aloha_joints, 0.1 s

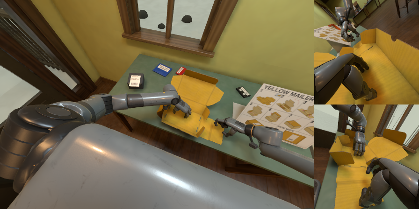R joints 39 80 -94 92 1 31 68, 432 -270 46, -12 31 -94, 61 77 17, 26, tips 17 17 107, 27 76 109, 6 44 75, -13 40 67. L joints 31 32 -59 95 65 -53 -38, 459 -19 18, 1 -1 -100, -1 100 -1, 63, tips 18 -4 123, 27 -82 124, 6 -84 124, -16 -87 121. Torso joints 737. Base. Head 21 60. Camera 107 24 695, 47 18 -87, 36 -93 0
[0.541, 0.551, -1.033, 1.663, 1.130, -0.918, -0.672, 0.65, 0.018, -0.004, 0.123, 0.027, -0.082, 0.124, 0.006, -0.084, 0.124, -0.016, -0.087, 0.121, 0.682, 1.398, -1.639, 1.612, 0.011, 0.548, 1.186, 0.27, 0.017, 0.017, 0.107, 0.027, 0.076, 0.109, 0.006, 0.044, 0.075, -0.013, 0.040, 0.067, 0.737, 0.000, 0.000, 0.000, 0.368, 1.050]

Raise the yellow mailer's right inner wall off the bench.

[0.531, 0.535, -1.039, 1.608, 1.159, -0.889, -0.727, 0.64, 0.017, -0.009, 0.124, 0.027, -0.086, 0.125, 0.006, -0.086, 0.125, -0.017, -0.087, 0.121, 0.743, 1.365, -1.681, 1.505, -0.135, 0.667, 1.088, 0.28, 0.017, 0.017, 0.108, 0.026, 0.075, 0.109, 0.006, 0.044, 0.075, -0.013, 0.040, 0.066, 0.736, 0.000, 0.000, 0.000, 0.368, 1.050]
